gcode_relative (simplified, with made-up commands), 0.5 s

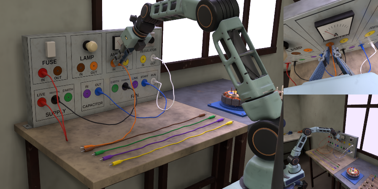R 771 -47 222, 70 1 -71, 0 -100 -1, 11. Base. Camera -421 831 504, 74 -62 -28, -64 -77 2

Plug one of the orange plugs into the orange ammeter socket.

G91 G1 X10.9 Y0.4 Z-0.5 A0.0 B0.0 C0.0 S0.0
